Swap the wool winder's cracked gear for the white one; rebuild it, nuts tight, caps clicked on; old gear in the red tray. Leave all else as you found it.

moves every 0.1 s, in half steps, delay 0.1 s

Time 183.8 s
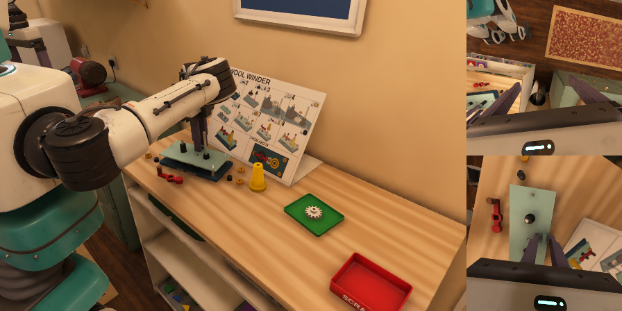C533 R467644480500600500548500588027e487559410 L342586486500600500411500546128e280526444

R500502500500500500472
hold
hold
hold
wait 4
R502490500
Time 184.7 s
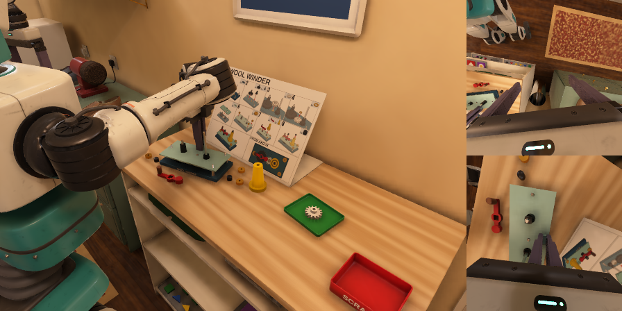C533 R466644480500600500548500588009e487559410 L342586486500600500411500546128e280527444

R502470500
R500436500
R498410500
R498396500
R501396496
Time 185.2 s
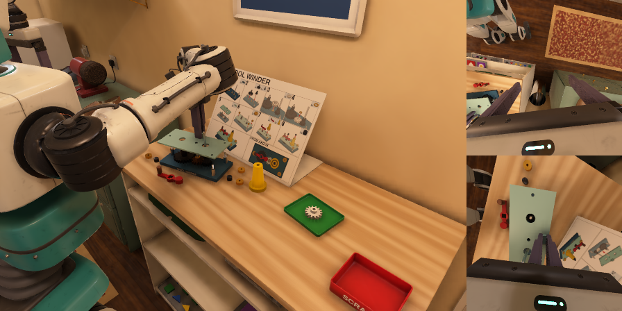C533 R467626480500600500548500588009e487550408 L342586486500600500411500546128e280527444

R507410485
R514432466e521456469
R526468437
R537500413
R540526403
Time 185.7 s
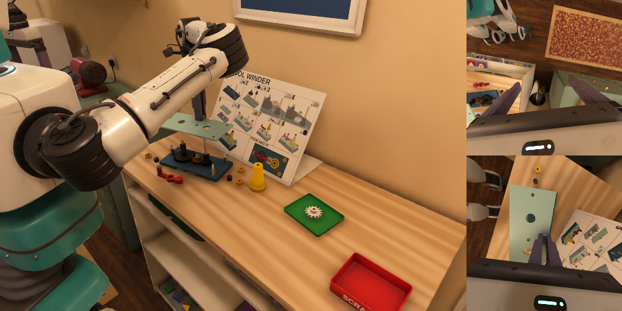C533 R471612470501600501548499588009e493541401 L342586486500600500411500546128e280527444

R538542405
R535554410
R532562414
R531570422
R528578430e529528446
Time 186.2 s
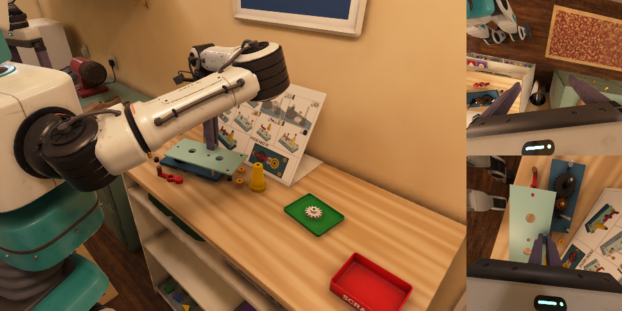C533 R481628443500600501548499588009e512547376 L342586486500600500411500546128e280527444

R522588441
R518592454
R510586473
R506570489
R502546498
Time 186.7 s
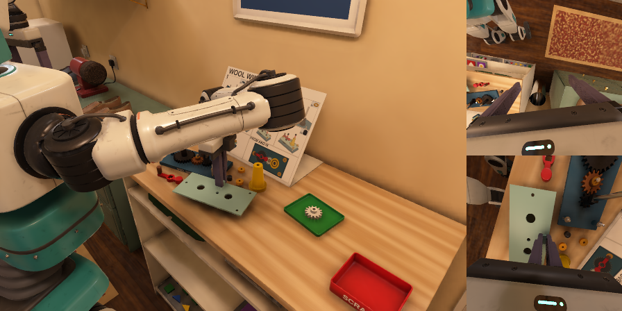C533 R485651433500600500548500588009e516556370 L342586486500600500411500546128e280527444

R500528500500500500519
R498512500
R500502500
hold
hold
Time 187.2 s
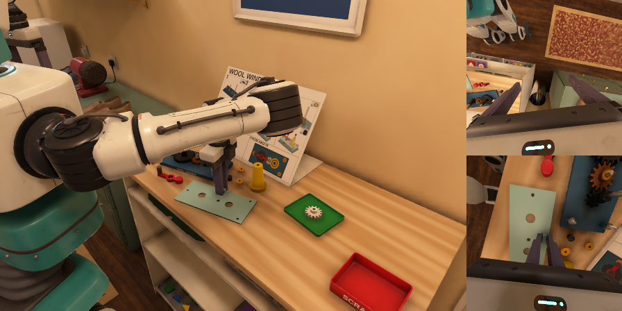C533 R485655433500600500548500588028e515558370 L342586486500600500411500546128e280527444

hold
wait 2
R500486500
R496470499
R482458501e498476500
R463450506e491470515
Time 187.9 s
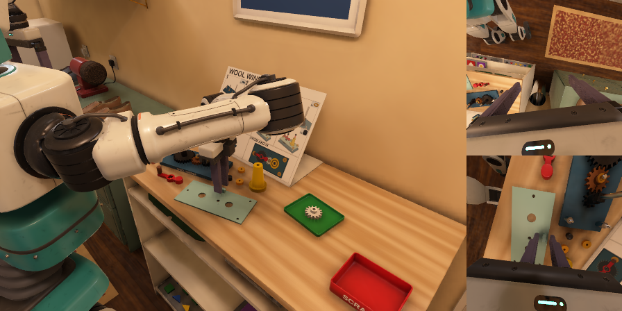C533 R485650433500600500548500588028e516557370 L342586486500600500411500546128e280527444

R438448520500500500500
R422452534
R420458554
R429464572
R449472587
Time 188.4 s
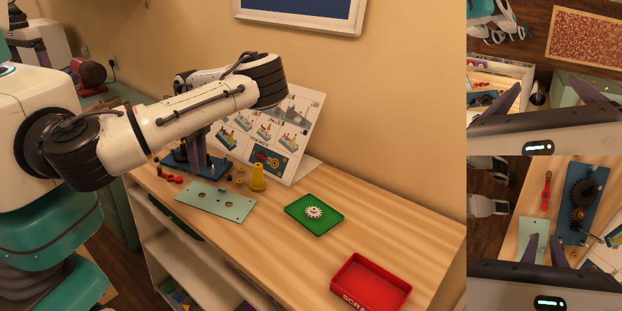C533 R465636445500600500548500588028e507549386 L342586486500600500411500546128e280527444

R472480597
R494494598
R510506589e455510553
R516516561e470512534
R513520533
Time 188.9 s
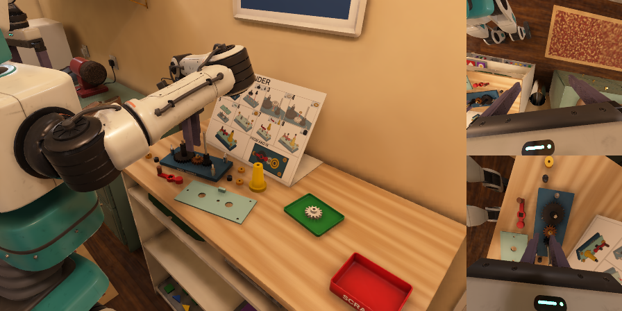C533 R463635468500600499548501588028e495552402 L342586486500600500411500546128e280527444

R508514513
hold
hold
hold
hold
hold
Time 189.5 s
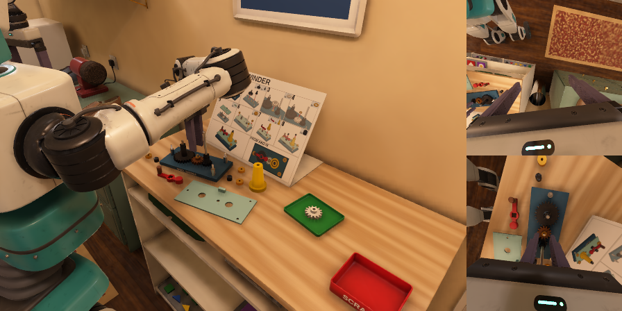C533 R464637470500600500548500588028e494553403 L342586486500600500411500546128e280527444

hold
R500510500
R500518500
R500530500
R500536500
R500532500
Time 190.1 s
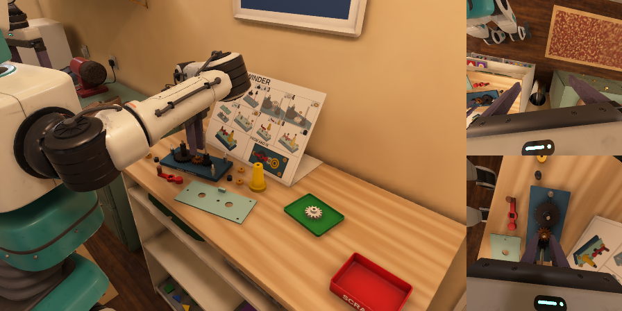C533 R464642470500600500548500588028e494555403 L342586486500600500411500546128e280527444

R502520500
R502510500
R500506500
R500504500
hold
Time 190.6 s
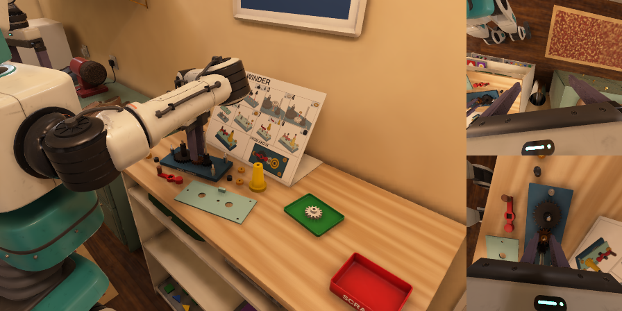C533 R464646470500600500548500588028e494558404 L342586486500600500411500546128e280527444

hold
hold
R500500500500500500485
hold
hold
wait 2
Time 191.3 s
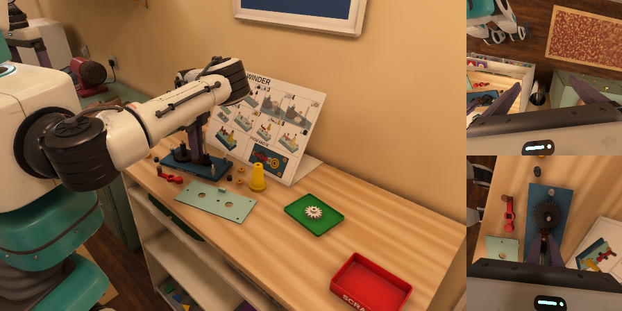C533 R464646470500600500548500588015e494558404 L342586486500600500411500546128e280527444

hold
R500500500500500500497
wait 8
R500498500
hold
R500496500
R500494500
R500490500
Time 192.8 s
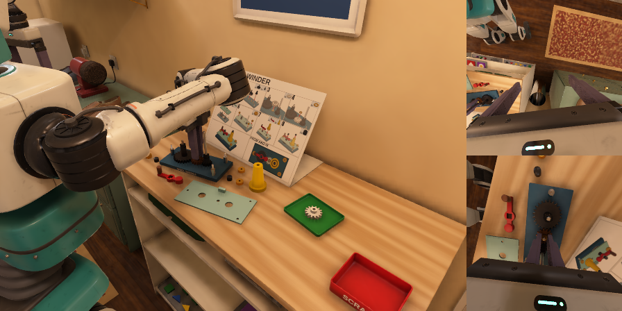C533 R464646470500600500548500588015e494557404 L342586486500600500411500546128e280527444

R500490500
hold
hold
hold
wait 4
R500488500
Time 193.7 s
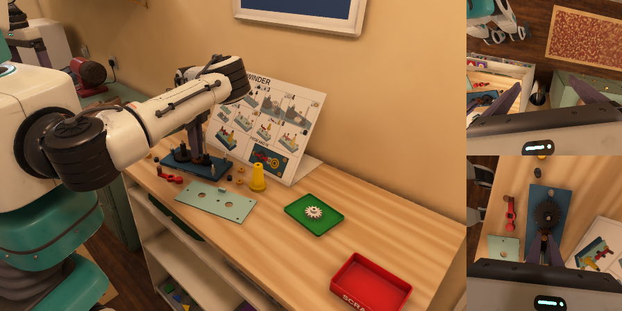C533 R464644470500600500548500588015e494557404 L342586486500600500411500546128e280527444

R502476502500506500500
R513474510500532500500
R525484518500560500500
R534498526500582500500
R538512529500596500500
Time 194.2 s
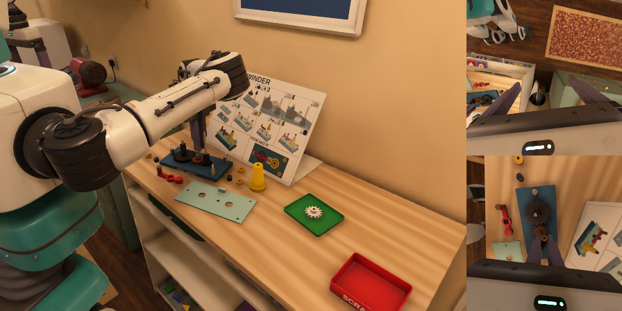C533 R469640473500600500579500562015e493555404 L342586486500600500411500546128e280527444

R538522530500602500500
R540526531500602498500
R542532531500600498500e477518518
R538538530502596500500
R529544523502572498500
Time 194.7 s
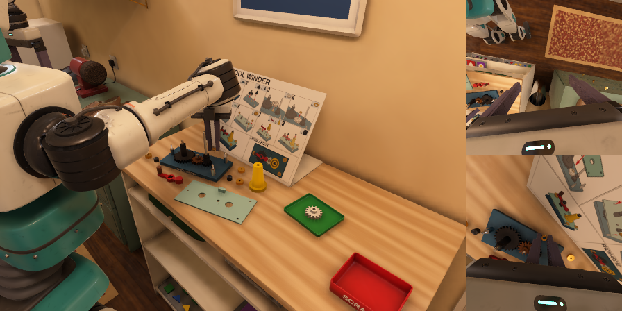C533 R480647481499600500596500472015e487561409 L342586486500600500411500546128e280526444

R518550513500544498500
R509538508500522498500
R502524502502506500515
R502510500
R502504500
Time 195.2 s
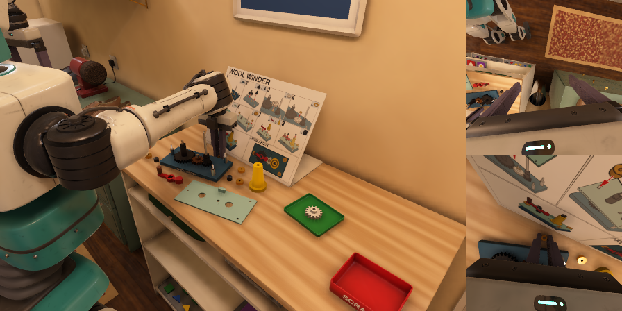C533 R482656483500600500588500452015e485567411 L342586486500600500411500546128e280526444

hold
hold
hold
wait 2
R500490498
R498474498498494500500
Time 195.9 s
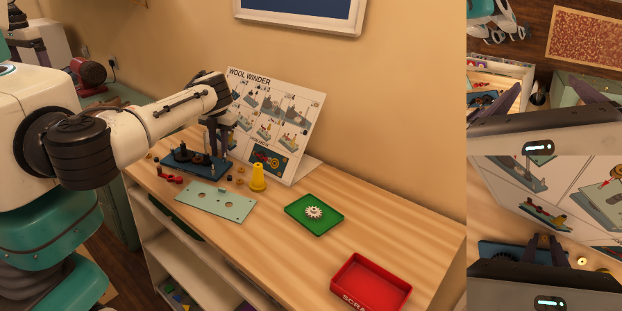C533 R482655483500600500588500452030e485566411 L342586486500600500411500546128e280526444

R487454492500466500500
R475442482500438500500
R466446472500418500500
R460454471500406500500
R460464469500400500500
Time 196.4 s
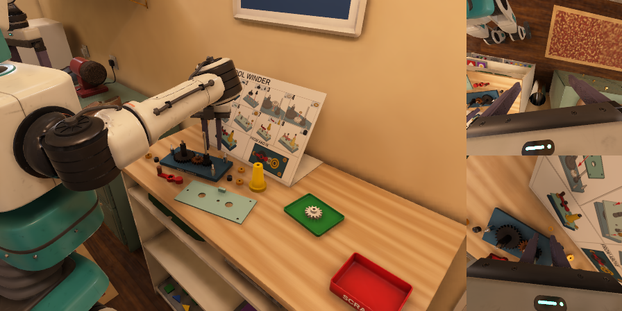C533 R475642478500600501599499510030e491557406 L342586486500600500411500546128e280526444

R460470469498400500500
R460478469498400500500e510480487
R462486470498404502500
R471498477498428502500
R482510487500454502500
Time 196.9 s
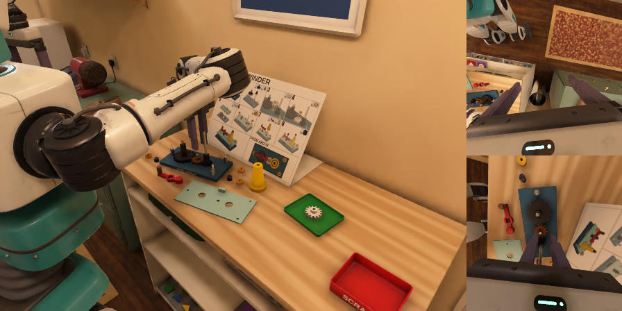C533 R465637470501600500556499583030e494553403 L342586486500600500411500546128e280527444

R491510494500478502500
R496504497
hold
hold
hold
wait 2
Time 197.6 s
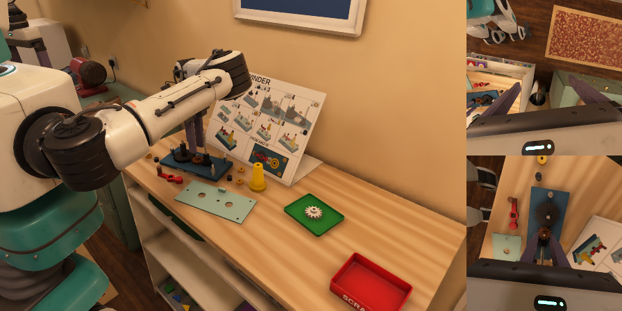C533 R464638469500600500548500588030e495554403 L342586486500600500411500546128e280526444

R500510500
R500522500
R500534500
R500540502
R500534502
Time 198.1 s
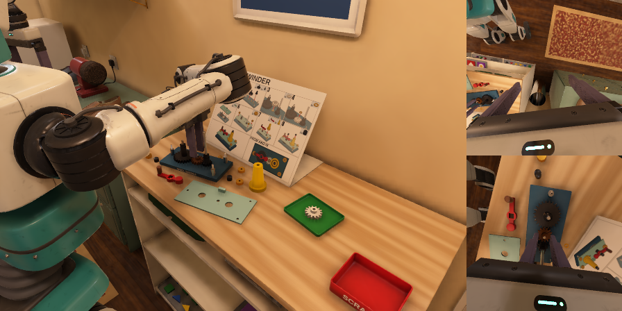C533 R464644469500600500548500588030e494556403 L342586486500600500411500546128e280526444

R502522500
R502512498
R500504500
hold
R500500500500500500470
hold
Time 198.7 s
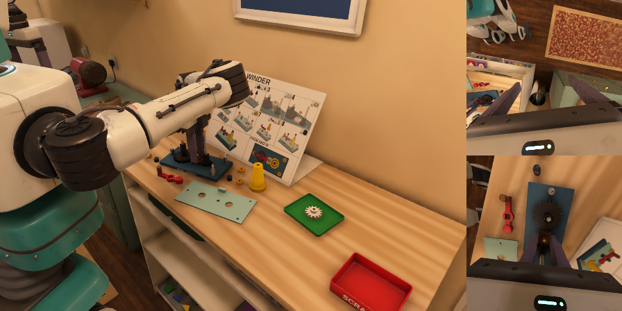C533 R464648470500600500548500588030e494559404 L342586486500600500411500546128e280526444

hold
hold
hold
hold
R500484500
R500466500
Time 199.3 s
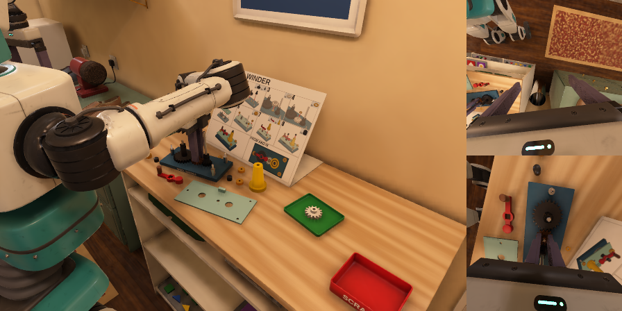C533 R464648469500600500548500588017e494558404 L342586486500600500411500546128e280527444

R500440500
R500418500
R500400500
R498398500e493444493
R500410500e490452496
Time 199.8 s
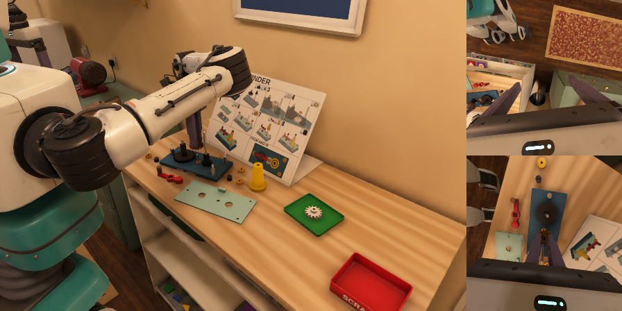C533 R464630470500600501548500588017e495550402 L342586486500600500411500546128e280527444

R503428496
R518454479
R535476457
R553492438
R565500424
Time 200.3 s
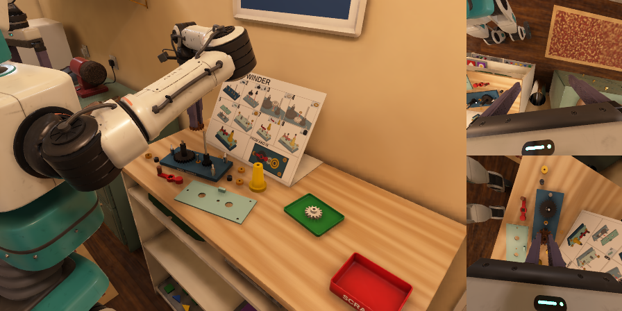C533 R468613465500600501548500588017e498542396 L342586486500600500411500546128e280527444

R570504418
R570506416
R570510416e541508411
R570512416e535512410
R568512418e529516410
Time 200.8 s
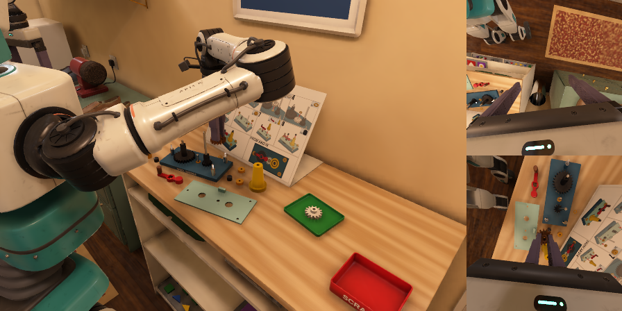C533 R488615441500600501548499588017e514544366 L342586486500600500411500546128e280527444

R568512418
R568514416
R568514416
R570516418
R570516418
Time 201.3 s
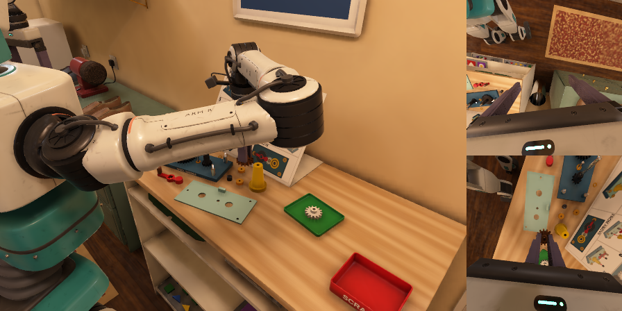C533 R507619418499600501548499588017e518552340 L342586486500600500411500546128e280527444

R568518418
R568518418
R570518418
R570518418
R568518418
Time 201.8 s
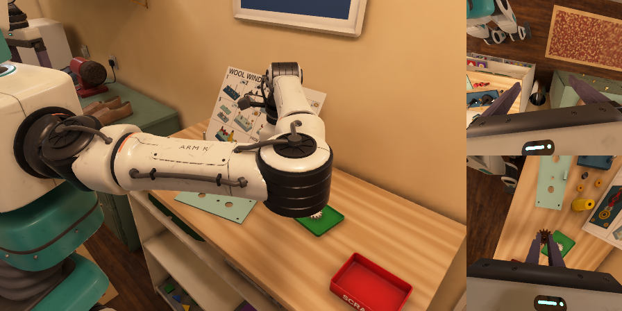C533 R524623397499600501548500588017e515560323 L342586486500600500411500546128e280527444

R568520418
R568522420
R570522420e476526462
R570522420
R568524420
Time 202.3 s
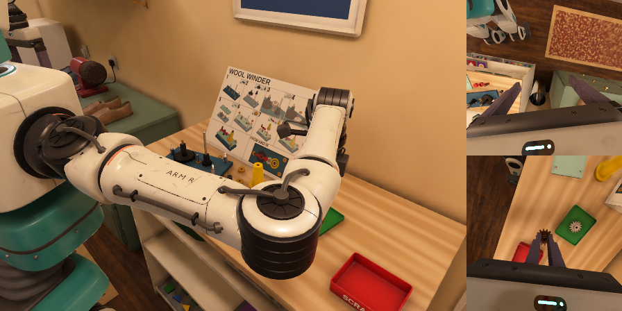C533 R543629375499600501548500588017e509567308 L342586486500600500411500546128e280527444

R568526420498500498500
R568528422
R563530425e491510490
R555532434
R537530457
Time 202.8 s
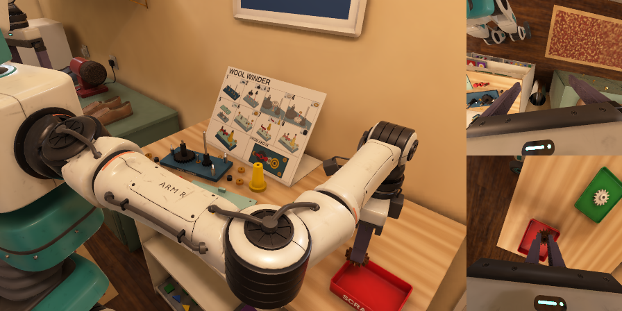C533 R561636353499600500548500588017e506570303 L342586486500600500411500546128e280527444

R518526479
R507514495
hold
R500500500
hold
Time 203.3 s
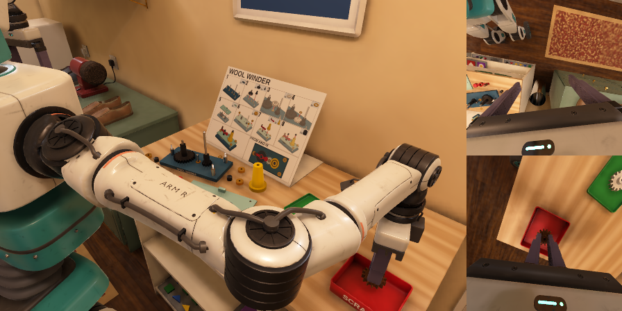C533 R566641347500600500548500588017e506570303 L342586486500600500411500546128e280527444

hold
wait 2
R500512502
R500526502
R498538500
R498546500
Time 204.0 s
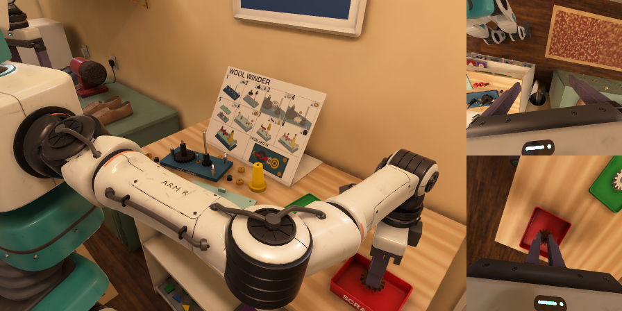C533 R566645347500600500548500588017e506570303 L342586486500600500411500546128e280526444

R500538500
R500524500500500500515
R500510500
hold
hold
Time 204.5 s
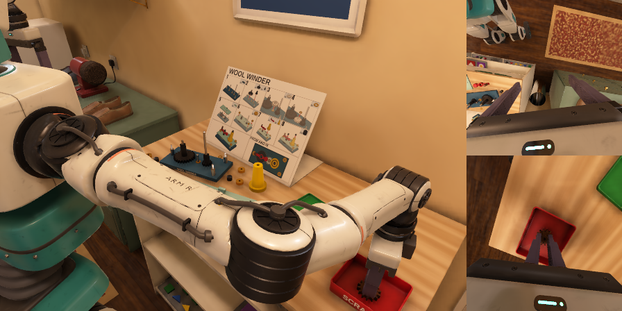C533 R566652347500600500548500588022e507569305 L342586486500600500411500546128e280526444

hold
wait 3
R500488500
R499474504
R494464523
R486460546
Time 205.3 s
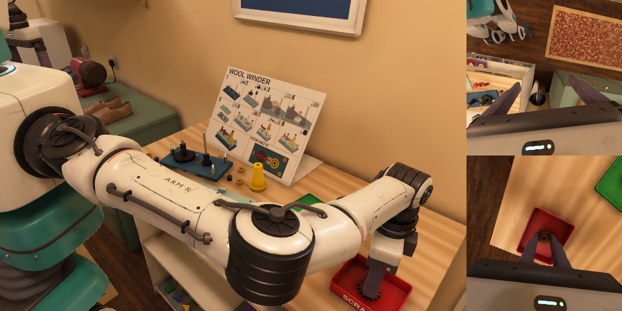C533 R566650347500600500548500588032e506569304 L342586486500600500411500546128e280526444

R480466572
R475474589
R472484599
R472490599
R472496599
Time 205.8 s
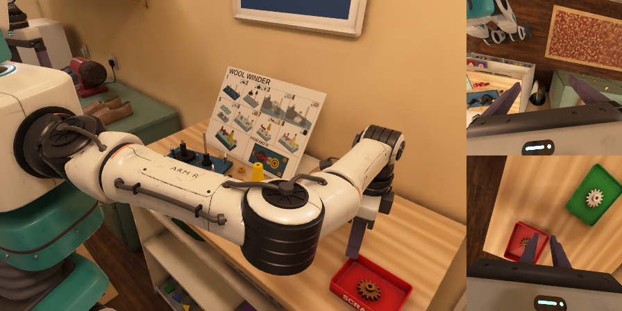C533 R561642367500600500548500588032e511565312 L342586486500600500411500546128e280526444

R471500601
R472506599e521476570
R474510597e518474576
R475516589
R479522578
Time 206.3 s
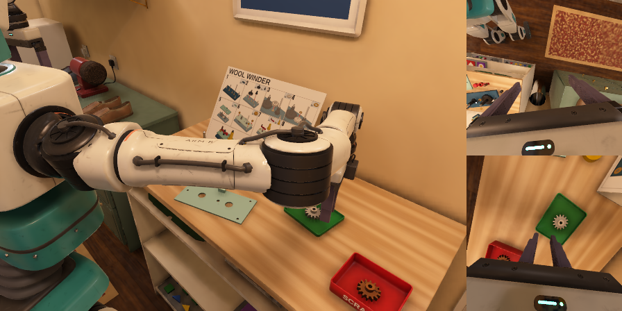C533 R553642394500600499548501588032e518559331 L342586486500600500411500546128e280526444

R485526552
R494524525
R499514508
hold
hold
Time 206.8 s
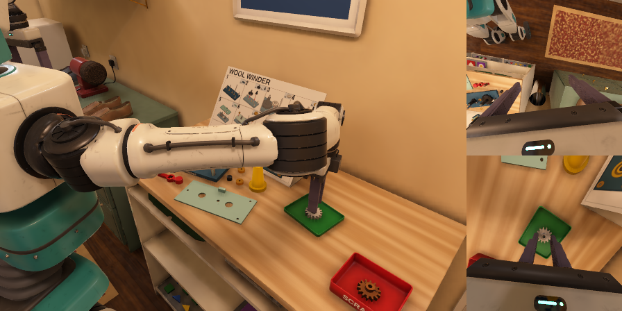C533 R550648407500600499548501588032e519558342 L342586486500600500411500546128e280527444

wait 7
R500500498
hold
hold
hold
R498508498
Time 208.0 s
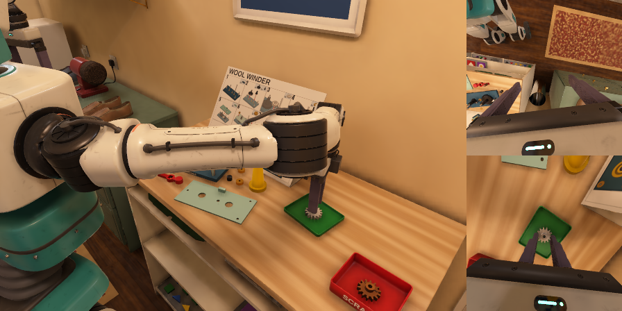C533 R550648406500600500548500588032e519558342 L342586486500600500411500546128e280527444

R498516498
R500520498
R500518500
R500510500
hold
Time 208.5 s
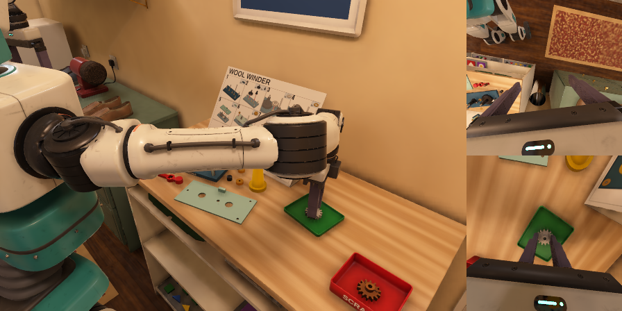C533 R550652406500600500548500588032e519559342 L342586486500600500411500546128e280527444

R500500500
R500500500500500500468
hold
hold
hold
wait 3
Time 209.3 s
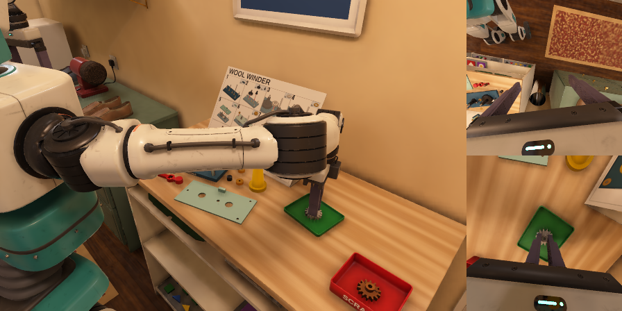C533 R550652406500600500548500588016e519559342 L342586486500600500411500546128e280527444

hold
R498488502
R493472505
R472458520
R449450536
R433446550
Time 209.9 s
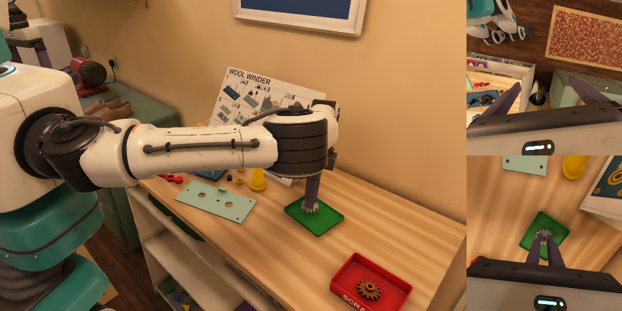C533 R546645409500600500548500588016e519558341 L342586486500600500411500546128e280527444

R426448557e497470528
R422452558
R420454558
R417458559
R417460559
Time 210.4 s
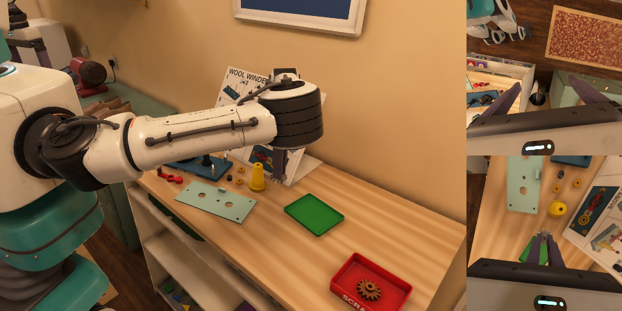C533 R523631426500600500548500588016e518550352 L342586486500600500411500546128e280527444

R419460562
R417462561e484472560
R417464561e477466563
R417466561
R417468561
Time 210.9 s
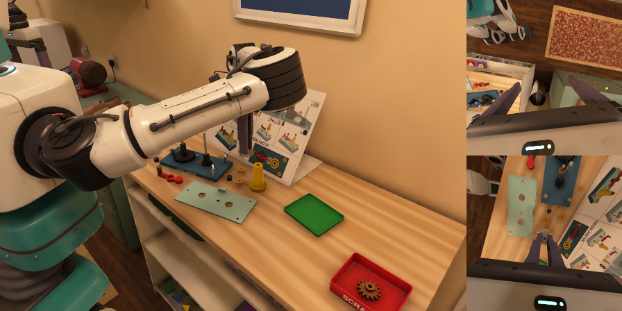C533 R500620443500600499548500588016e513543370 L342586486500600500411500546128e280527444

R415470563
R415472563
R415474563
R415478563
R415486561e445486566
